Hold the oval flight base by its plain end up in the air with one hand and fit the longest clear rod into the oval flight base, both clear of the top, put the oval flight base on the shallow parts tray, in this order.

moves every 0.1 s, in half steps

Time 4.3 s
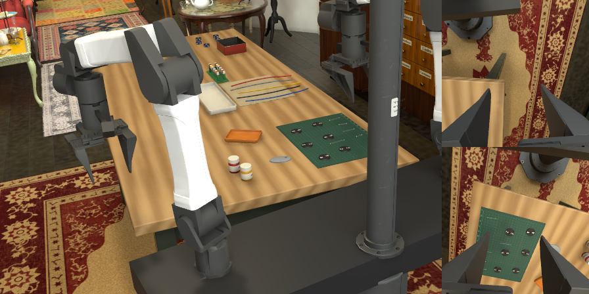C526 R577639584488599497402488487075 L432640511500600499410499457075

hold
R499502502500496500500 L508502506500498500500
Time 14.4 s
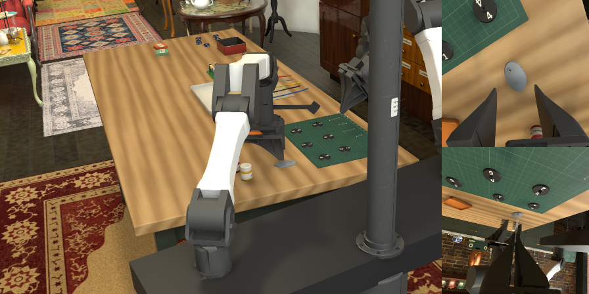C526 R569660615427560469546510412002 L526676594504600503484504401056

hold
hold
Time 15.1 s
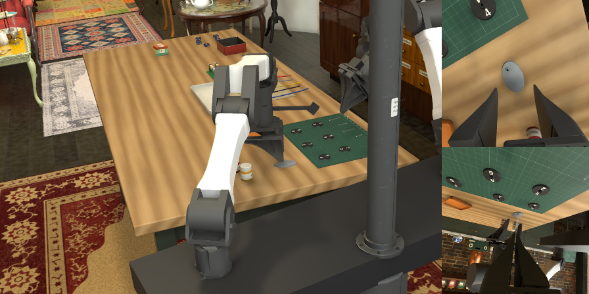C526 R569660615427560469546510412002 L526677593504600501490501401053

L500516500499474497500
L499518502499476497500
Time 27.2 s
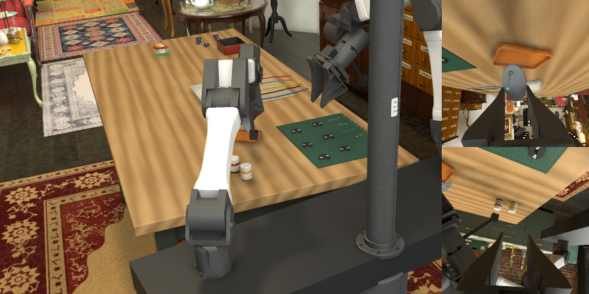C526 R549645597428563470546511412036 L506666637494563578401504489032

L494526539
L496520525
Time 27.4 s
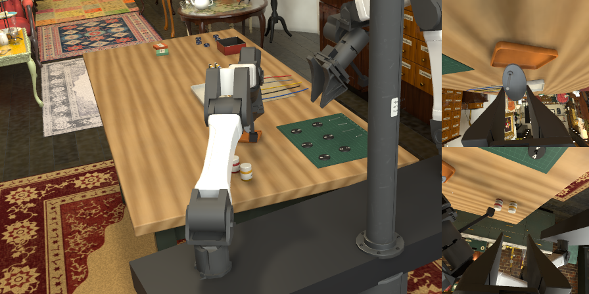C526 R549645597428563470546511412036 L505668640494561579400503491032

L496514512
hold
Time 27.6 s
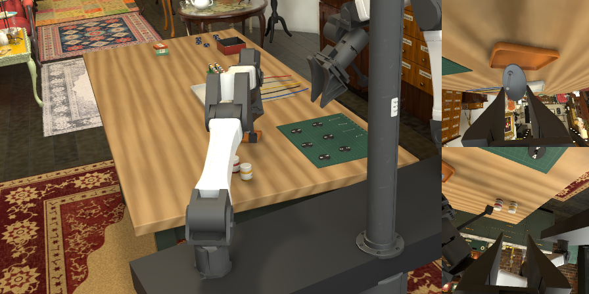C526 R549645597428563470546511412036 L505669641494561579401503490032

hold
hold
L499508497497500501509
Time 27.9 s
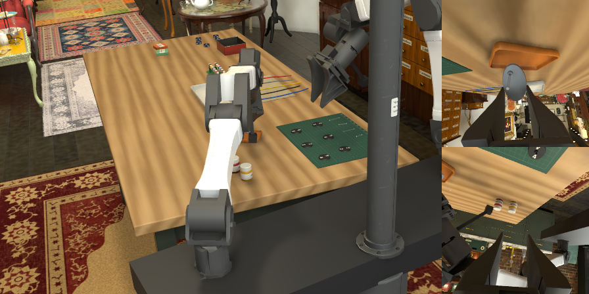C526 R549645597428563470546511412036 L505669641494561579401503490032

L497514496
L496520496499498502500
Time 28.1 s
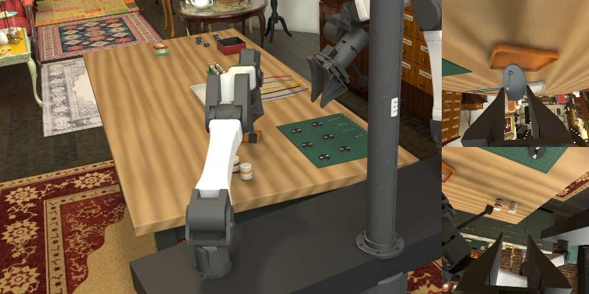C526 R549645597428563470546511412036 L505670641494562579401503490033

L496526496
L495524502
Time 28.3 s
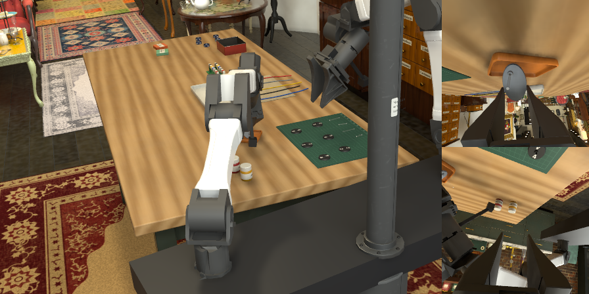C526 R549645597428563470546511412036 L504673641493562578401502489033

L499518506501500503500
L497518510
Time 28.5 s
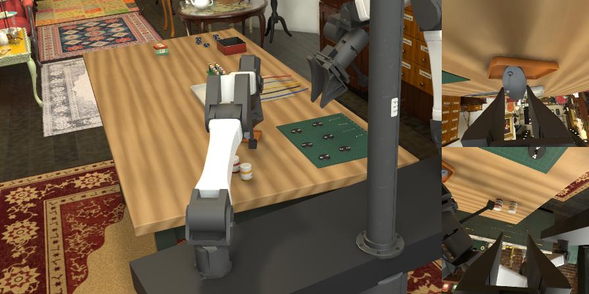C526 R549645597428563470546511412036 L505674641493562578401502490033

L496522509
L497524505
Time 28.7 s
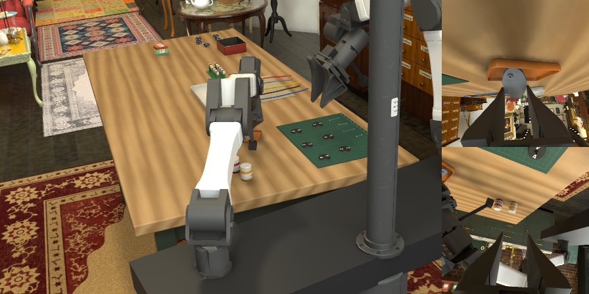C526 R549645597428563470546511412036 L504676642493561579401501490033

L497524501
L498526499
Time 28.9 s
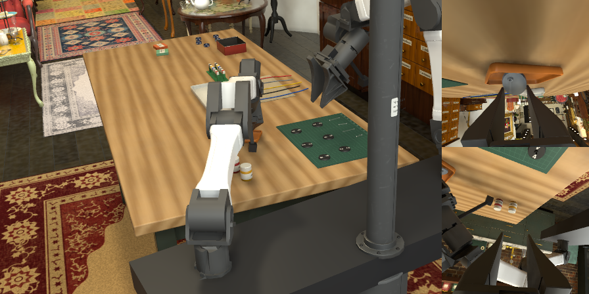C526 R549645597428563470546511412036 L504678643493561579401501490033

L498522499
L498518499
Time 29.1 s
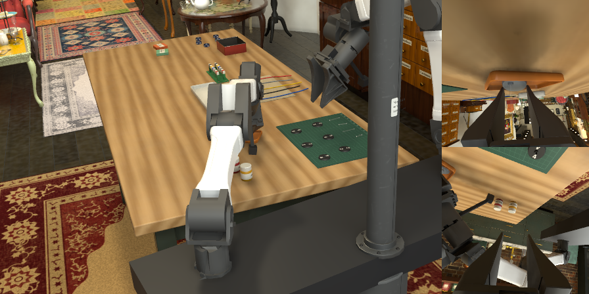C526 R549645597428563470546511412036 L504680643492562578401501489033

L498512499
hold
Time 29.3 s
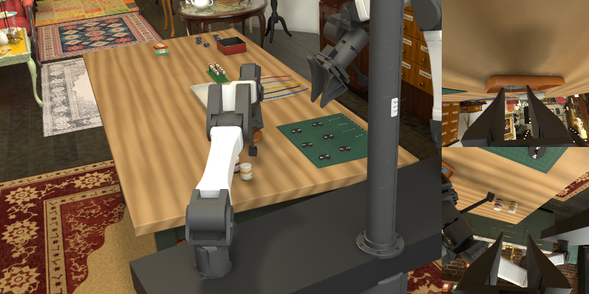C526 R549645597428563470546511412036 L504680643492561579401501489033

hold
L499510497
L499512497497500501510
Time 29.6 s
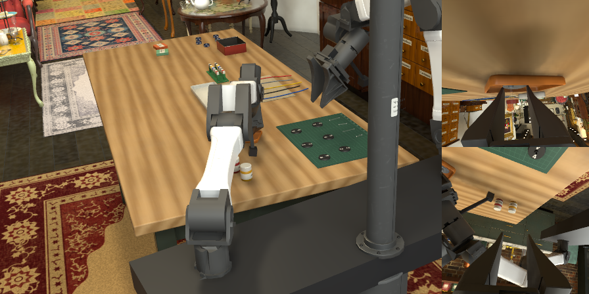C526 R549645597428563470546511412036 L504680643492561579401501489033

hold
hold
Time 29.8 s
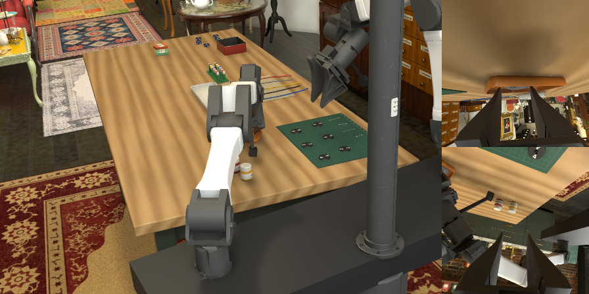C526 R549645597428563470546511412036 L504681643492561579401501489043

hold
L498508495
L498500490
L498492486
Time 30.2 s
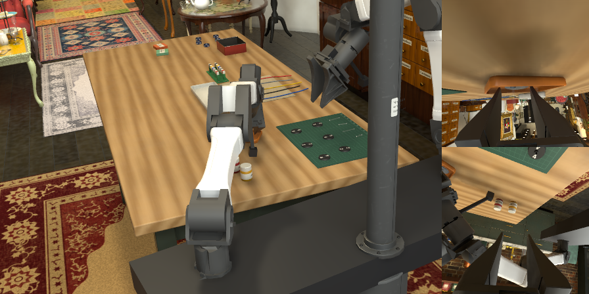C526 R549645597428563470546511412036 L504680643492561579401501489043

L500472478
L503452472500500500503
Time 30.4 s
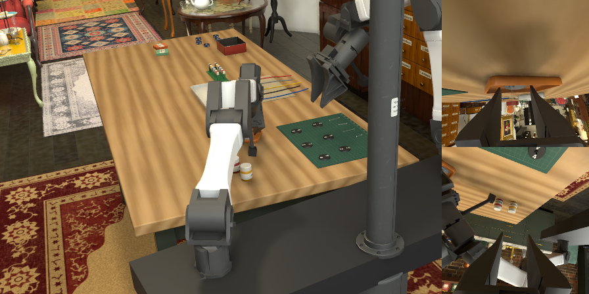C526 R549645597428563470546511412036 L504679641492562578401501490043

L502434465
L504430455501500498506
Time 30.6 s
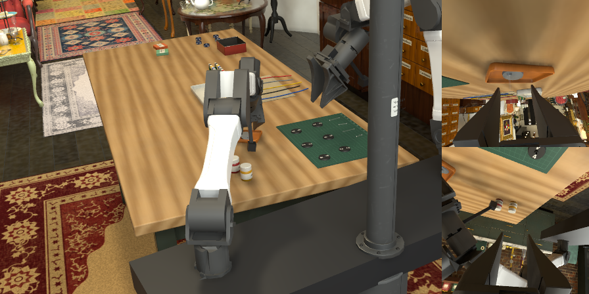C526 R549645597428563470546511412036 L504673638492562578401501489046

L504426446
L502428443500500500503
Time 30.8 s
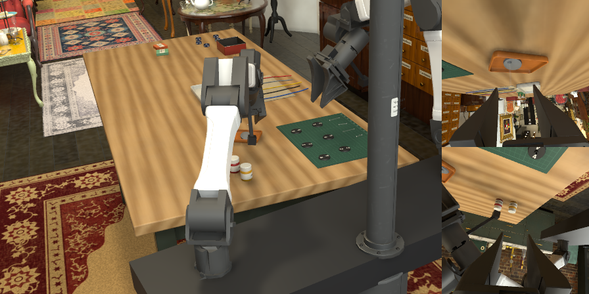C526 R549645597428563470546511412036 L505666633493562578401501490052

L501440449
L501456462
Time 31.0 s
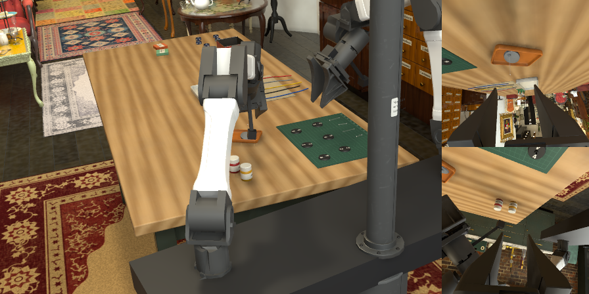C526 R549645597428563470546511412036 L505660628493563578401501490055

L501476480
L501488494
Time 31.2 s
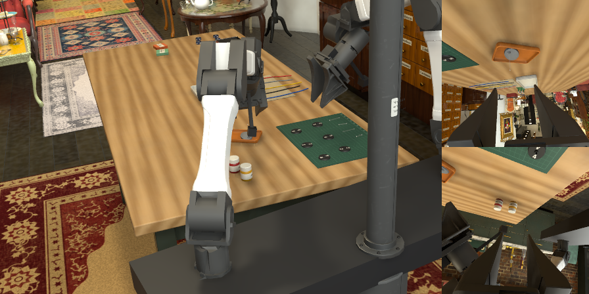C526 R549645597428563470546511412036 L505658625493563578401501490055

hold
L500496500
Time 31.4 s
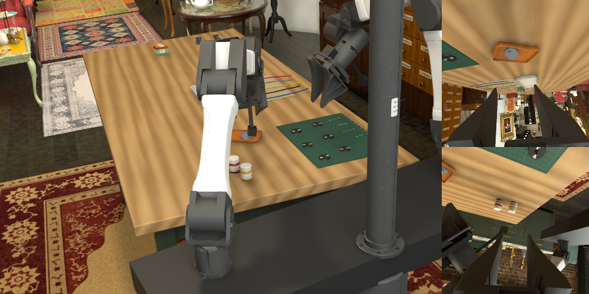C526 R549645597428563470546511412036 L505658625493563578401501490055

hold
hold
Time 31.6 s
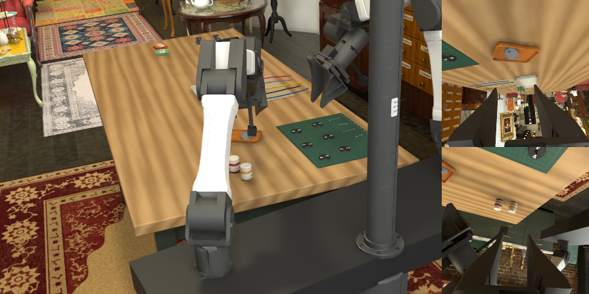C526 R549645597428563470546511412036 L505658625493563578401501490055

hold
hold
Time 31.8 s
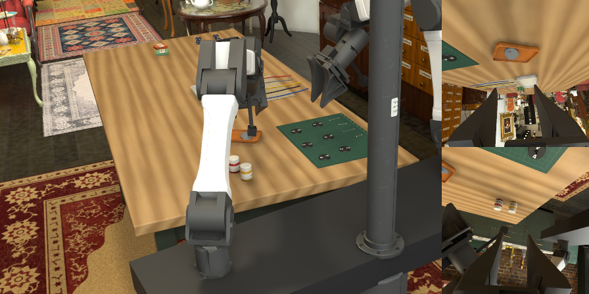C526 R549645597428563470546511412036 L505658625493563578401501490055

hold
hold
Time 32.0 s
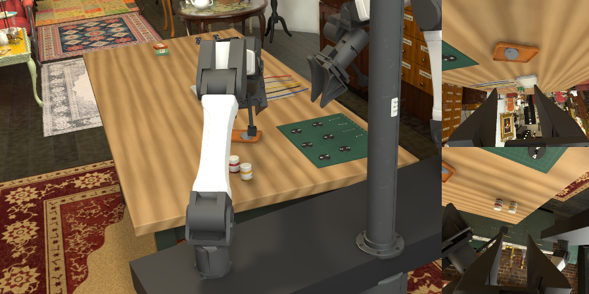C526 R549645597428563470546511412036 L505658625493563578401501490055

done
